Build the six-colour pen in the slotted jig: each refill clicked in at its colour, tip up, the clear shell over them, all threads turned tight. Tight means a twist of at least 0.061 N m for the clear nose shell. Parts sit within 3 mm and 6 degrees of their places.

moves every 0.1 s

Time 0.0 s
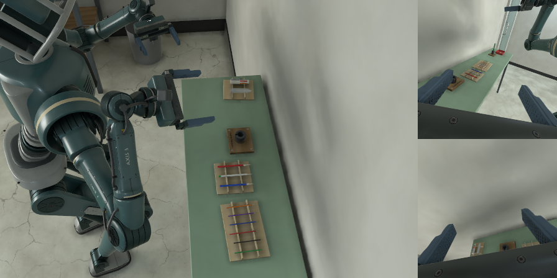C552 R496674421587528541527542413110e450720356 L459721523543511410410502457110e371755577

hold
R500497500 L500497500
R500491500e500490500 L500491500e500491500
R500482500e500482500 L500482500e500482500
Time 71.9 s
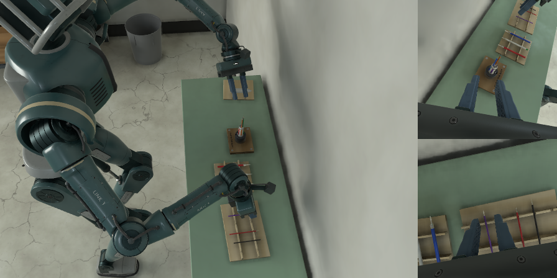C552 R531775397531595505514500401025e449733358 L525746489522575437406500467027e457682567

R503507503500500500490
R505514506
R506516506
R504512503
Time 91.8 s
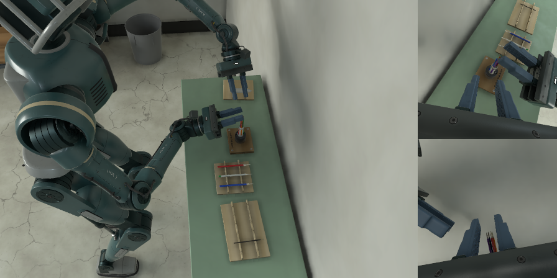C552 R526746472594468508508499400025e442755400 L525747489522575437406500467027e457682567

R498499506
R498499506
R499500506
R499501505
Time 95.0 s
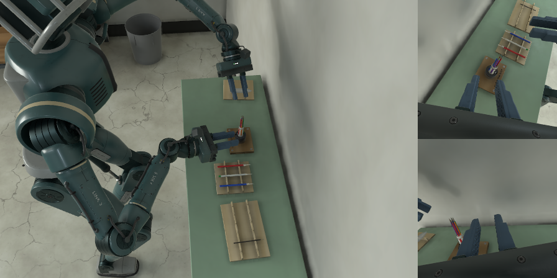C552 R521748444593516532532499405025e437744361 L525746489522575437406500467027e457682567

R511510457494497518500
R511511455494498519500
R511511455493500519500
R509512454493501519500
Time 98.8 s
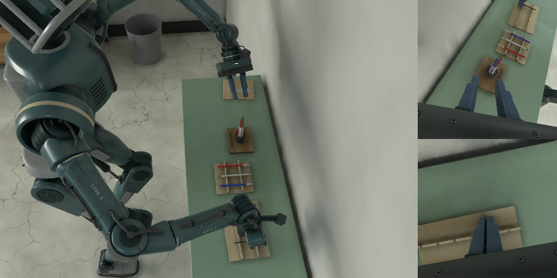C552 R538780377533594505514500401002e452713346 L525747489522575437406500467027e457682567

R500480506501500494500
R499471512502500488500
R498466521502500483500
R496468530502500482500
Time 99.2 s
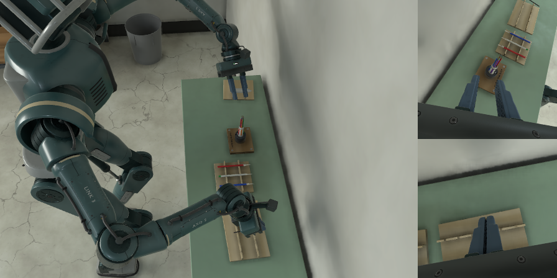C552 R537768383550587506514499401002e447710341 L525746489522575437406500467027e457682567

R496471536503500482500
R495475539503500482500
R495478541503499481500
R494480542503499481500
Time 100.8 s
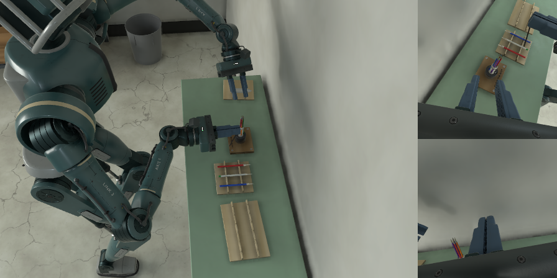C552 R522741452599496513513499401002e446744371 L525747489522575437406500467027e457682567

R492493542502503481500e506516544
R496494541502503481500e507512546
R501498536502502484500
R506500529501501488500
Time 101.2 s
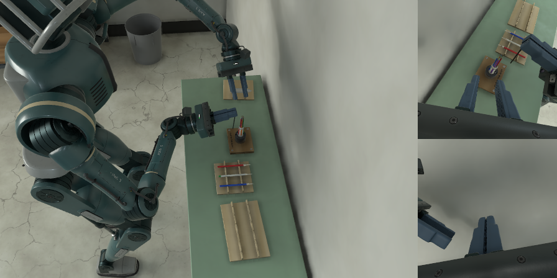C552 R521739468595471509509499400002e449750389 L525747489522575437406500467027e457682567

R509502517501501493500
R509503509
R506503503
hold
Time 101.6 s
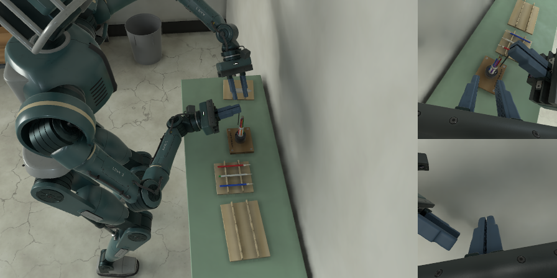C552 R524740472594467508508500400002e451749396 L525746489522575437406500467027e457682567

hold
hold
R501500500
R503501501
R505502501
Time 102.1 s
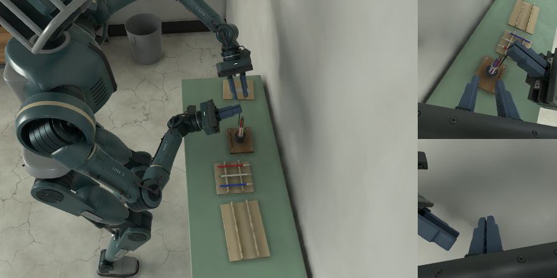C552 R525741472594467508508500400002e451749396 L525747489522575437406500467027e457682567

R505503501
R503503501
R501503501
R500504500
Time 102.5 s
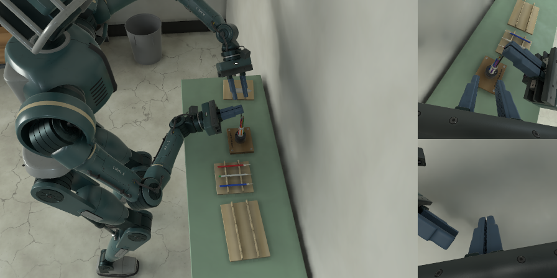C552 R526742473594467508508500400002e451749397 L525747489522575437406500467027e457682567

R500506500
R500506500
R500505500
R500505500
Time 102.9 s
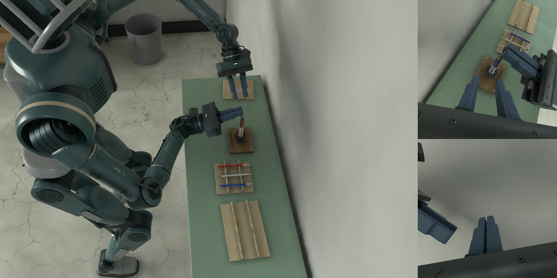C552 R526744472594467508508500400002e451749398 L525747489522575437406500467027e457682567

R500505500
R500505500
R500504500500500500523
R499503500
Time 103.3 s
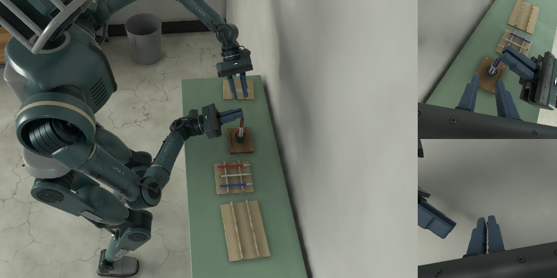C552 R526746473594467508508500400010e451750398 L525747489522575437406500467027e457682567

hold
R500500500
hold
hold
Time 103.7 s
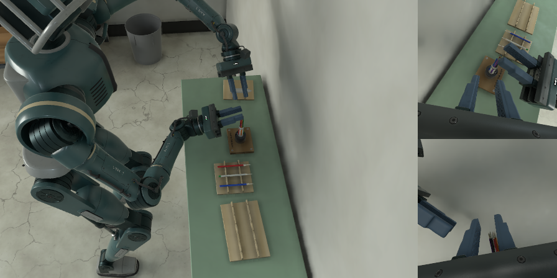C552 R526746473594467508508500400025e450750398 L525747489522575437406500467027e457682567

hold
hold
hold
hold
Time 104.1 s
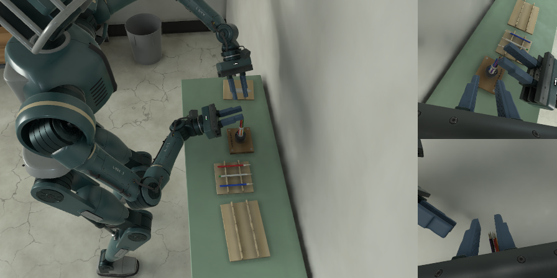C552 R526746473594467508508500400025e450750398 L525747489522575437406500467027e457682567

R500500498
R499500495
R499500494
R499500494
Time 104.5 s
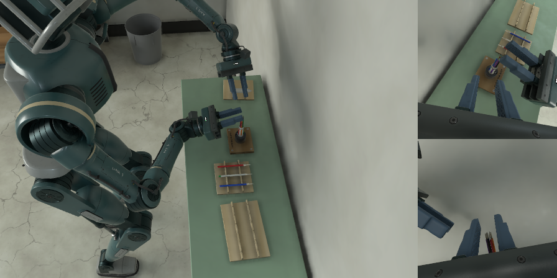C552 R526746471594467508508500400025e450750397 L525747489522575437406500467027e457682567

R500500494
R500500494
R500502496
R499504499
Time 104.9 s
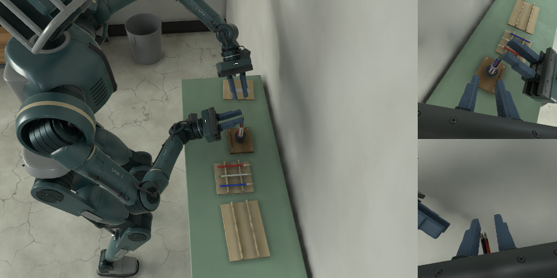C552 R526746469594467508508500400025e450750394 L525747489522575437406500467027e457682567

R499505500
R500504500
R500504500
R500505500
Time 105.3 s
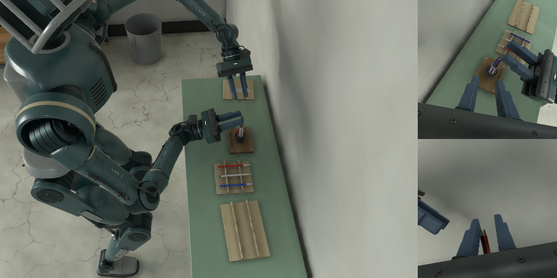C552 R526748469594467508508500400025e449750395 L525746489522575437406500467027e457682567

R500506500
R500508500
R500509500
R500511499
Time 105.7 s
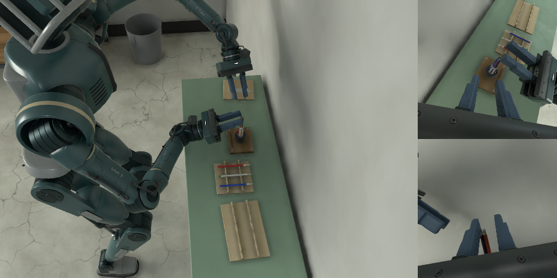C552 R526748469593465508508501400025e449750396 L525746489522575437406500467027e457682567

R500513499
R500514499
R501501500499500502500
hold
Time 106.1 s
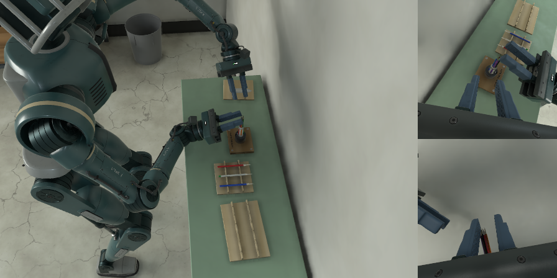C552 R526748469593464507508501400025e449750396 L525746489522575437406500467027e457682567

hold
hold
hold
R500502499
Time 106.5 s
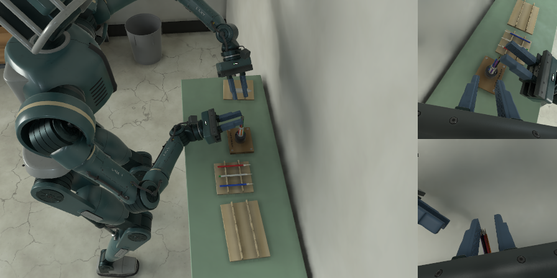C552 R526748469594465508508501400025e449750396 L525746489522575437406500467027e457682567

R495501498499500502500 L494497503501499501509
R485499498 L482489507502498503500
R483497496499498501503 L473483516504495505500
R493496494499494501500 L471484528506490507500
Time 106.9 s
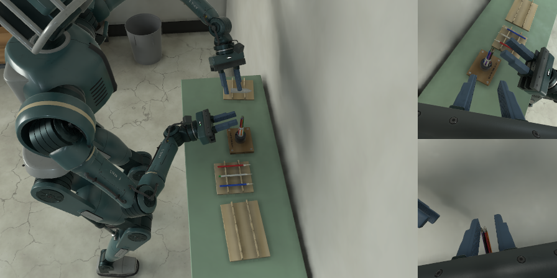C552 R521747468594467510510500401028e447751393 L517742494521578442408497462036e453676571

R505496493499489502500 L476489536507486507500
R508497496499484503500 L484496535507483507500
R507497498498481504500 L492502532506482506500e483494512
R505498499496481504500 L499507528505482505500e488506511
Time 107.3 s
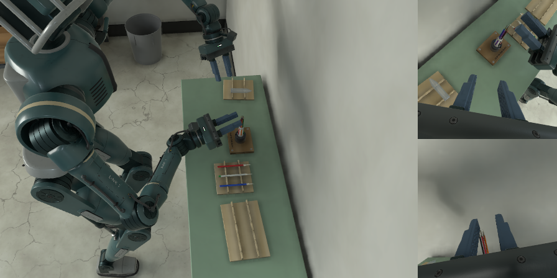C552 R524746466590472532533498406028e450746380 L511740508527585455420493440036e443669577

R505498499495482504500 L504511525504481505500e493511508
R505498499494482505500 L506513521504481505500e499506502
R505497498493482505500 L508514518504481504500e503505499
R505498497492483505500 L509515516504482504500e505506498
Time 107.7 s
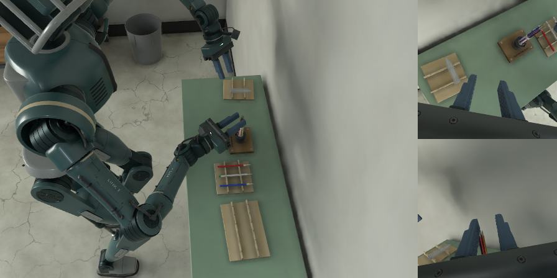C552 R526745466581482556556493418028e454737368 L514746517532589468440492420036e442672579

R505498498491483506500 L510516516504482504500e508504495
R505498498490484506500 L511517515504481504500
R504498496489485506500 L511517514503481504500
R504498495488486507500 L511519514503481505500e511510493
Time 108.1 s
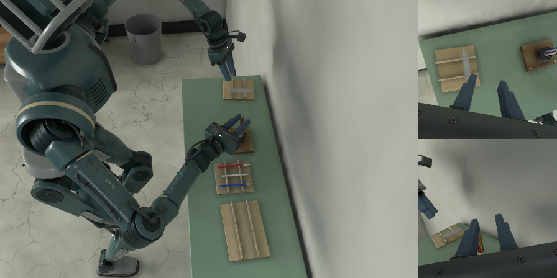C552 R528744464566498575574488434028e457726360 L519753523533592481464494407036e446673576

R504498495487486507500 L511521514504482505500e514514491
R503498495487487507500 L512523514505482506500e517511487
R503498493486488507500 L513524513504483506500e518507484
R502498492486488507500 L511526512504485506500
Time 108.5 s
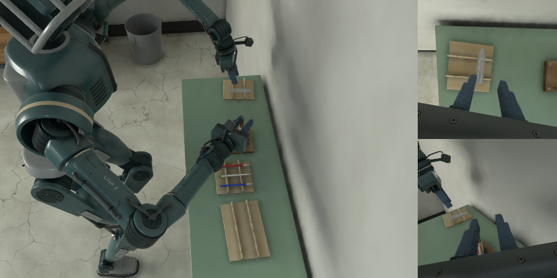C552 R529743463553517583585485449028e461715355 L523761528529596493486497401036e452678571

R502497492485489507500 L509524509504488504500
R500497491484490508500e510471499 L507518505
R500496489484491507500e509472500 L504512502501498500500
R499498488484492507500e508476502
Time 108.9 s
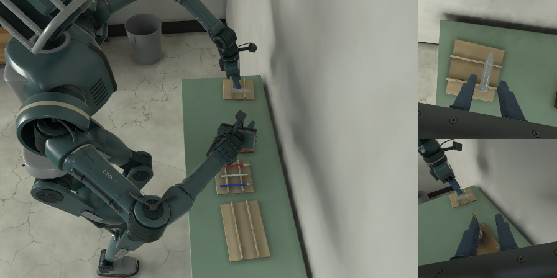C552 R529741458536543583593485467028e464703354 L526770530525597499497500400036e457681567

R499498488483492508500
R500500489483493509500
R500504490484494510500
R500509494485496511500
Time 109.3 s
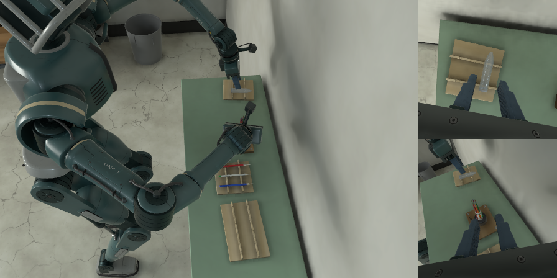C552 R529742454521565573597492479028e468694357 L526770530526597499497500400036e457681567

R499512498487497511500
R499513502492498508500
R499510503497499505500
R499506502499499502500
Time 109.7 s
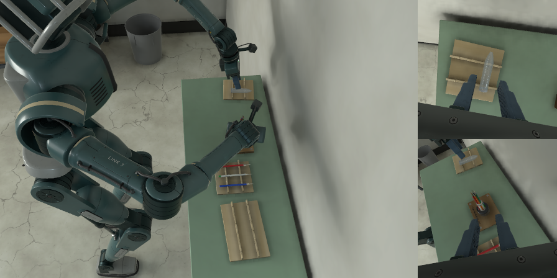C552 R529747455512574566598500482028e472693363 L526770530526597499497500400036e457681567

hold
hold
L502508501
L503516502
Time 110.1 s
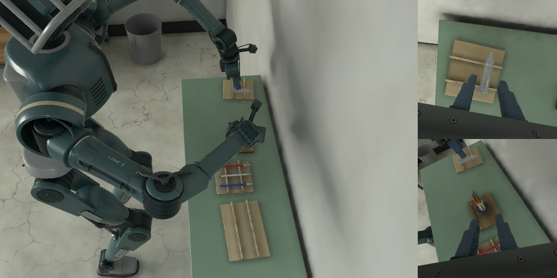C552 R529747455512574566598500483028e473693363 L527772531526597499497500400036e457682566

L504520501
L504518500
L503514499
L502510500
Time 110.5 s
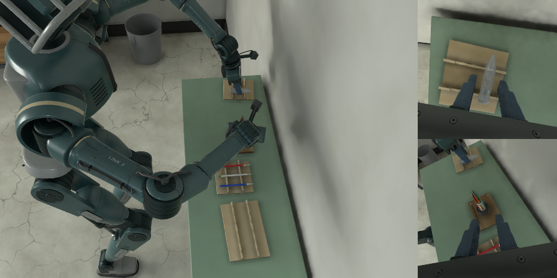C552 R529747455512574566598500483028e472693363 L528778531525597499497500400036e459687564

L502506500
L502504500
hold
hold
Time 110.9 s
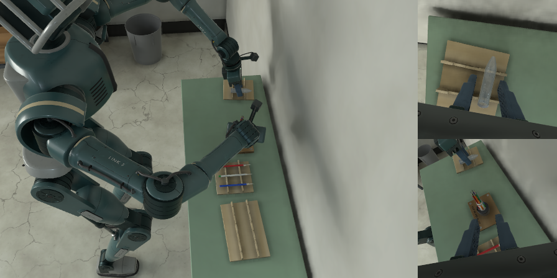C552 R529747455512574566598500483028e472693363 L529780531526597499497500400036e460688563

L500500500500500500495
hold
L500500500500500501495
hold
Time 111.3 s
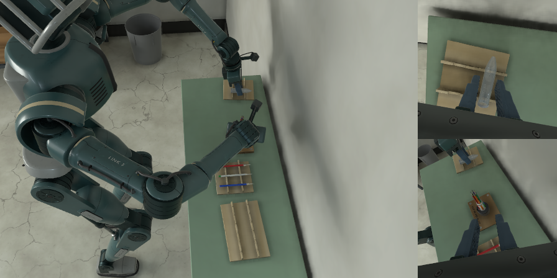C552 R529747455512574566598500483028e472693363 L529780531525597499497500400027e460688563

L500500500500499500495
hold
L500500501500500500495
hold
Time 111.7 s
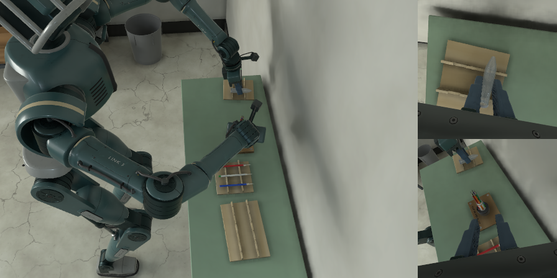C552 R529747455512574566598500483028e472693363 L529780531525597499497500400017e460688563

L500500500500500500495
hold
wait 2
L500496500
L500491500
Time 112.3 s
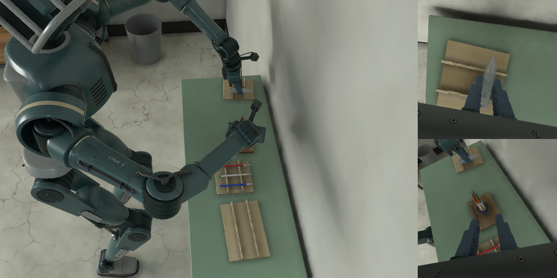C552 R529747455512574566598500483028e472693363 L529780531525597499498500400017e460688563

L501480498500501499500
L502472495500503497500
L503474493499507492500
L504481493499510488500
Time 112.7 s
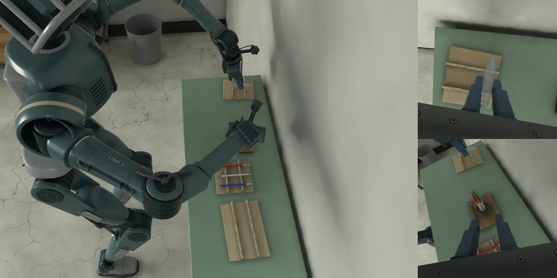C552 R529747455512574566598500483028e472693363 L529771529528596498495500400017e457683566

L504487494499512486500
L504488494498512486500e484504517
L504489493497512486500
L504489493497512487500
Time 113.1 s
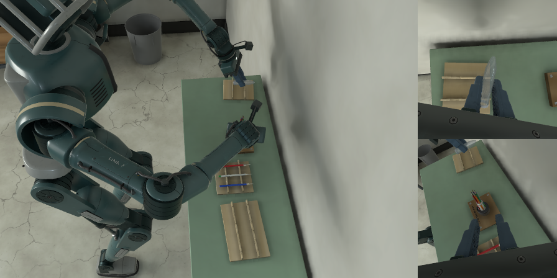C552 R529747455512574566598500483028e472693363 L531765526548587489476501403017e452683573

L504488492496512487500
L503489492496513488500
L503490492496513488500
L503490492495513488500
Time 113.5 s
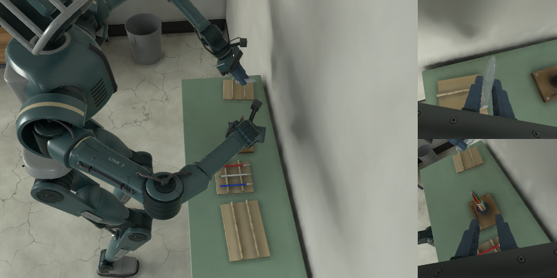C552 R529747455512574566598500483028e472693363 L533760523559576475459502409017e447685577

L502490492494512488500
L502489491493512489500
L502489491492512489500e499488500
L503488491492511488500
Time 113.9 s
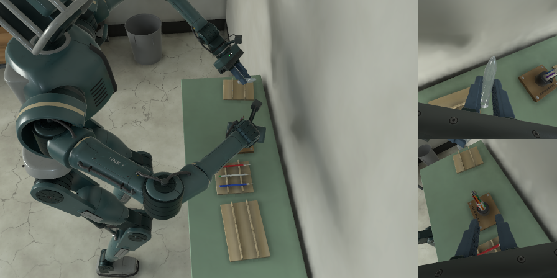C552 R529747455512574566598500483028e472693363 L533756519565563457443501418017e444684579

L503488490492510488500
L502487489491508488500e505496496
L502486489489506488500e494515506
Re500498500 L502487490488503487500e488531511
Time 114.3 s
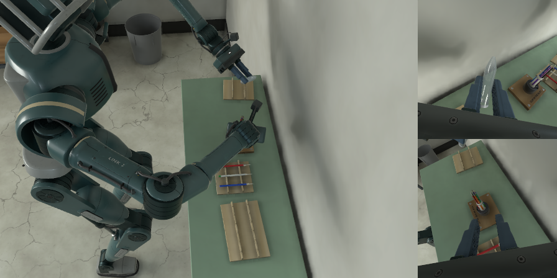C552 R529747454512574566598500483028e472693363 L534751516568547443435502424017e445682578

L502487490488500487500e484537511
L503486491489496487500e482543509
L503486493490492488500e482542506
L503488495491489488500
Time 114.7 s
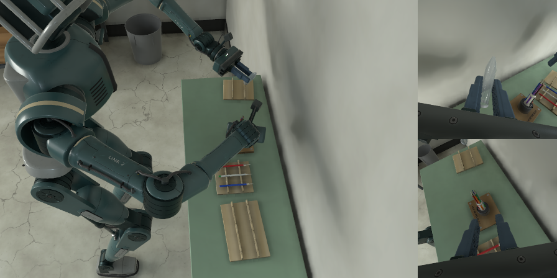C552 R529747455512574566598500483028e473692363 L536745512575524439437502423017e438699582

L503489495493487489500
L503490496494485489500
L503491497495485490500
L502493498496485491500
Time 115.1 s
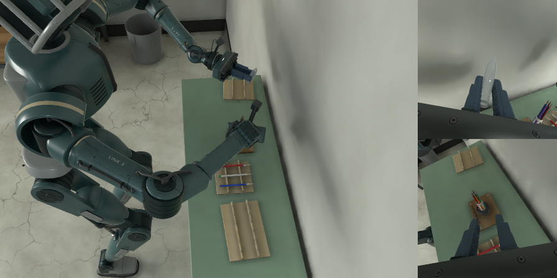C552 R529747455512574566598500483028e473692363 L537740510589504455455502411017e437707580

L502494498496484492500
L501494498497484492500
L501494498498484492500
L501493499498484491500
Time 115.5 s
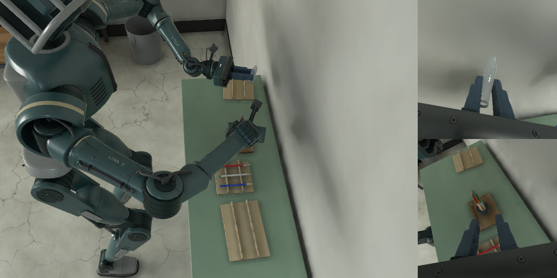C552 R529747455512574566598500483028e473692363 L537738509596493474474501403017e441713576

L500493498498484491500
L499494498498484492500
L499494497499484492500e513515479
L498494494500486493500
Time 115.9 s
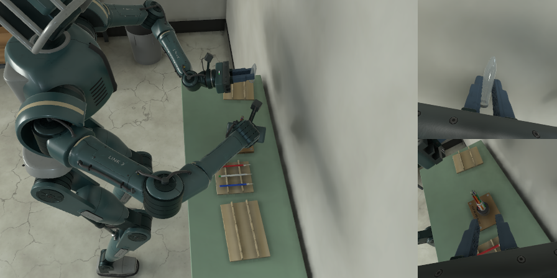C552 R529747455512574566598500483028e473692363 L537736508598481497497500400017e446720568

L495490479500491496500
L490488463
L485491453
L483496451e514512469
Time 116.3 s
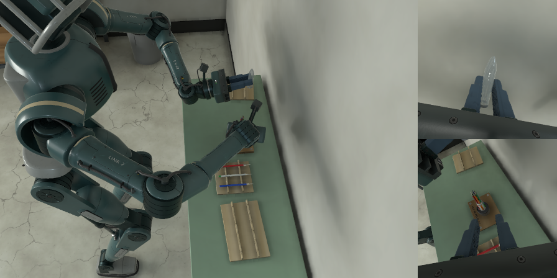C552 R529747455512574566598500483028e473692363 L533732495597476508508500400017e451726557

L483502451e513513465
L485507453e510515464
L490512462e506514468
L495514473
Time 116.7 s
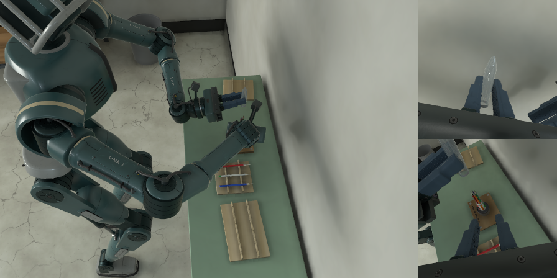C552 R529747455512574566598500483028e473692363 L527734476597476508508500400017e455732543

L500513486
L501511494
L501507498
hold
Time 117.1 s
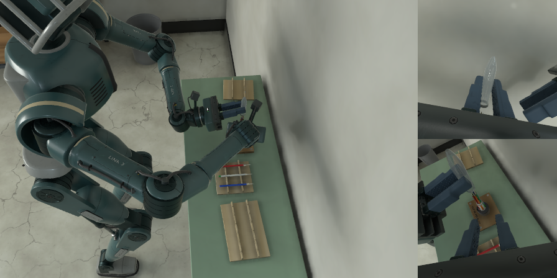C552 R529747455512574566598500483028e473692363 L527739472597476507508500400017e455734538

hold
hold
L501501501
L500503502
L500505502
